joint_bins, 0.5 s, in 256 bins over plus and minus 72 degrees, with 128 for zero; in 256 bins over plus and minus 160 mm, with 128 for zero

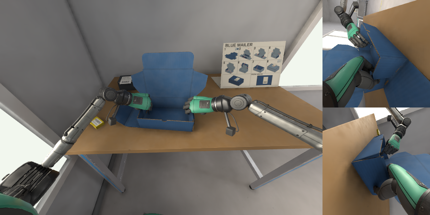R joints 69 47 -66 101 88 -40 -65, 573 -52 42, 57 18 -80, -11 98 15, 6, tips 10 39 121, 21 60 124, 4 60 124, -12 61 122, -27 62 109. L joints 33 39 -16 109 67 -67 -73, 566 176 43, 62 0 -79, -4 100 -3, 0, tips 11 -40 124, 17 -54 126, 6 -45 63, -10 -43 56, -22 -42 50. Torso joints 220. Base. Camera 155 16 419, 74 16 -65, 18 -98 -3

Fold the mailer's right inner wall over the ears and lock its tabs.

116 130 135 128 144 138 98 1 127 126 129 128 129 129 128 129 128 128 128 128 128 128 128 128 128 128 128 128 128 128 0 128 128 128 128 128 128 128 128 128 128 128 128 128 128 128 128 128 128 128
